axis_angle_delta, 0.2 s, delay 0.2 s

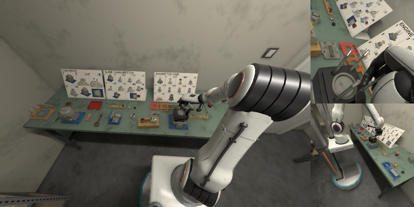R 553 -47 951, 3 5 -100, 71 70 6, 0, tips 25 51 155, 26 81 157, 9 62 97, -14 58 86, -31 57 78. Base. Head 3 49. Camera 19 160 1634, 65 3 -76, 5 -100 0

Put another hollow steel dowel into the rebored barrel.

position: 0.0 0.0 -0.1; gripper: 0.6; thumb: 0.0 -0.4 0.0; index: -0.1 0.5 0.0; middle: 0.0 0.0 0.4; ring: 0.0 0.0 0.4; little: 0.0 0.0 0.3
base: 0.0 0.0 0.0
